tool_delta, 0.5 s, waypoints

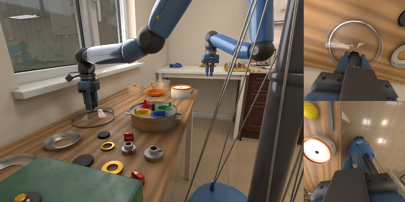R 361 174 1074, 0 100 0, 100 0 -4, 17. L -289 253 743, 0 100 0, -25 0 -97, 38. Base. Camera 322, -1 30 95, 100 3 0

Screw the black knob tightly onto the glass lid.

R500500501500500500500 L500500503500500500515 B500500500
